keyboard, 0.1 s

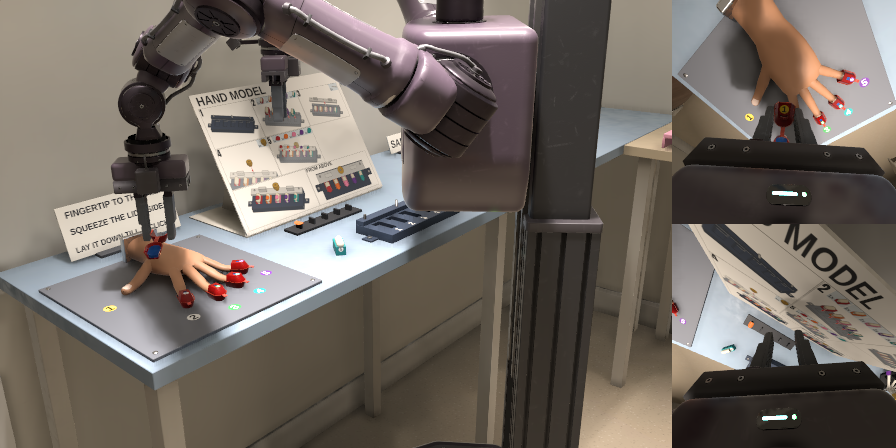R -123 277 1420, 0 100 0, 9 0 100, 30. L -294 388 1041, 1 100 0, 100 -1 7, 27. Base. Camera 493, -1 34 94, 100 3 0

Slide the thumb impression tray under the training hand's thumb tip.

L> a16 s15 e5 x4
